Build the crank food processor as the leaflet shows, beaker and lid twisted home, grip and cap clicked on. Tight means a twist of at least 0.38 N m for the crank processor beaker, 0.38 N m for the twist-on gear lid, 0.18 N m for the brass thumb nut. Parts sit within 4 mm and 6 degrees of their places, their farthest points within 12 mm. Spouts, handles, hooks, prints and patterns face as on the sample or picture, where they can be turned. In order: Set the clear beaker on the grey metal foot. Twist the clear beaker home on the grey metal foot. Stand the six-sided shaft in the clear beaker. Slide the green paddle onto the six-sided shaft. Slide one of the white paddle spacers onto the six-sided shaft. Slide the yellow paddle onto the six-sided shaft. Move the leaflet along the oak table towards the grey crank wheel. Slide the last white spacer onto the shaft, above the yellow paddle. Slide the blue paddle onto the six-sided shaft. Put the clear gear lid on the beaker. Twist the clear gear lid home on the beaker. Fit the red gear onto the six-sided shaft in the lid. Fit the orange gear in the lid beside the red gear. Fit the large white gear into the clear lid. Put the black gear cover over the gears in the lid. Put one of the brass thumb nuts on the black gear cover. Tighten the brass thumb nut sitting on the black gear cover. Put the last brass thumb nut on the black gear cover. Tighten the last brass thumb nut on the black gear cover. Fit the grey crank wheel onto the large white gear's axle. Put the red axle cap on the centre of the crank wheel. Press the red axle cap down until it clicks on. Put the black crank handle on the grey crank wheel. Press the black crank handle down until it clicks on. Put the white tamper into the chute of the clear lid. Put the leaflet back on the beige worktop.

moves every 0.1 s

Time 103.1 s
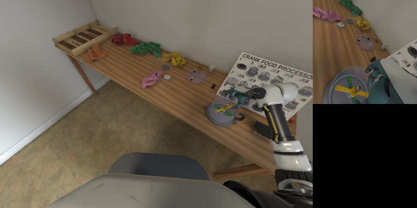C556 R603637345485599496487502599067t517500624i519599625m504567618r490540566l479539560e604607246 E504556

Rt498482501i506508501m502548516
Rt498492499i503504499m502528502
hold
hold
hold
R499497500t500511501i500488501m500488500
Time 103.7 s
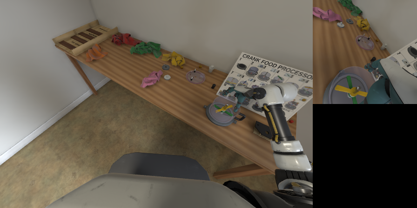C556 R603637345485599496487502599096t515488623i523605625m507605625r490540566l479539560e604607246 E504556

R499496500
Rt500514501i500488500m500488500
Rt500512500i500490500m500488500
Rt500513500i500489500m500488500
Rt500513500i500489500m500488500
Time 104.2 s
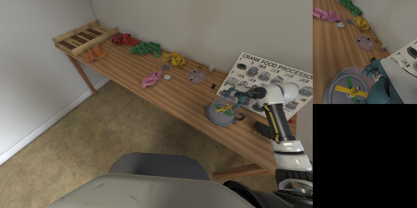C556 R603637345485599496487502599059t515510624i523584626m507584625r490540566l479539560e604607246 E504556

Rt500512500i500489500m500488500
Rt500510500i500490500m500493500
Rt500502500i500495500m500495500
Rt500502500i500497500m500497500 B503499500
Ri500498500m500498500 B510498499
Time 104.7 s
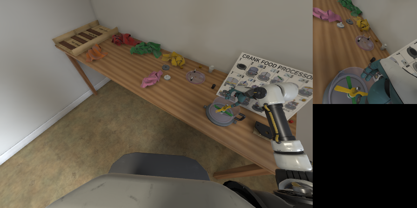C556 R603636346485599497487501599039t515519625i523573626m507573625r490540566l479539560e604607247 E504556

Rt500506499i500495499m500497499r500500498l500500498 B520496498
Rt500502500i500498500m500498500r499500500l501500500 B529494497
Ri500501500m499500500r500500501 B537493497
Rm500501500l500500501 B542492497
Rm500501500 B544491497
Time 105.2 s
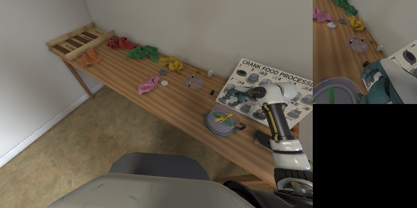C556 R603637346485599496487502599035t515522624i523572625m506572625r490540566l479539560e603607245 E504556

B543491496
B540492496
B534493497
B527495498
B518497499
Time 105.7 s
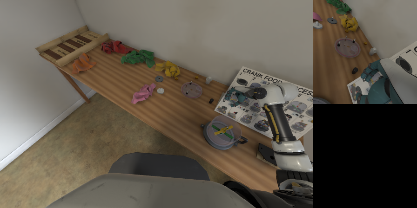C556 R602637345485599496487502599035t515522624i523572625m506572625r490540566l479539560e603607243 E504556

B509498499
hold
R499497497
hold
hold
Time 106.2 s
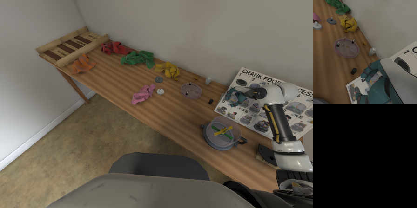C556 R603636346485599496487502599035t515522624i523572625m506572625r490540566l479539560e604607247 E504556

hold
R506486502499502499500
R513471501498505499500
R520459501498507498500
R523455502497509498500
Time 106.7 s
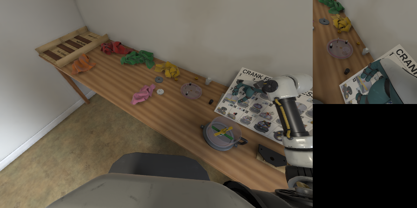C556 R609625346487599495494504600035t515522624i523572625m506572625r490540566l479539560e608602248 E504556

R526453503497510498500
R527453504497511498500
R530455504496511497500
R532458504495512497500
R537462505495513497500
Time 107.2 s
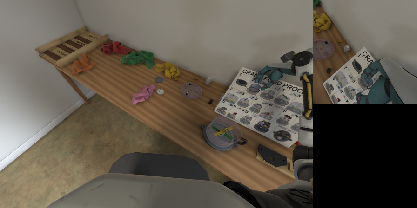C556 R625603348489599491515511598035t515522624i523572625m506572625r490540566l479539560e611592259 E504556

R540467505495515498500
R543474505494516498500
R545482505494516497500
R545495505493516498500
R545504505493517498500
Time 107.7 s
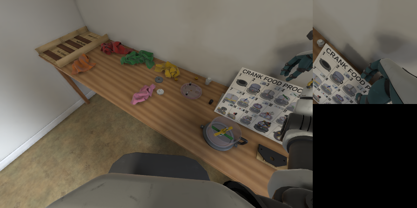C556 R649594351487598483542521588035t515522624i523572625m506572625r490540566l479539560e605582279 E504556

R538509504494514498500
R530509502496511498500
R517506500497507498500
hold
R499499499500500498500
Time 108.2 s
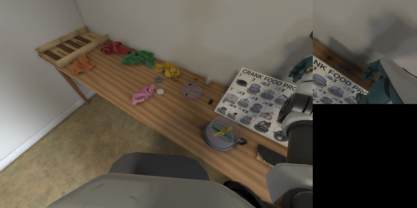C556 R659598352486597479554525580035t515522624i523572625m506572625r490540566l479539560e601571288 E504556

hold
hold
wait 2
R498499497
hold
hold
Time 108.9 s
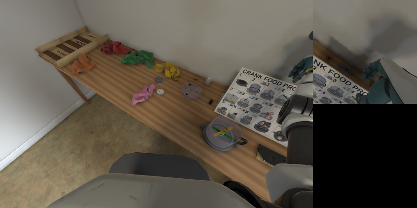C556 R659598352487597479554525581035t515522624i523572625m506572625r490540566l479539560e601573288 E504556

hold
R497507497t500505500i500495500m500495500
R495517496
R495523495501501500500t500505500i500495500m500495500
R495522494t500501500i500499500m500499500
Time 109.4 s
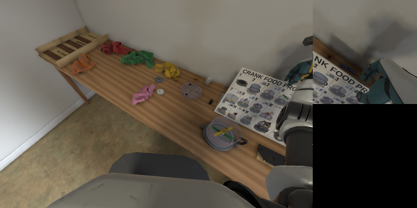C556 R658604351487597480554524581026t515526625i523567625m506567625r490540566l479539560e602578285 E504556

R495520494t500508498i500496499m500497499r500500499l500500499
R495517495t500501500i500499500m500500501r499500500l501500500
R496509497t500510498i500495499m500495499r500500498l500500499
R498502498t500498500i500501500m500501500r500500501l500500501
Rt500508498i500496499m500495498r500500499l500500499
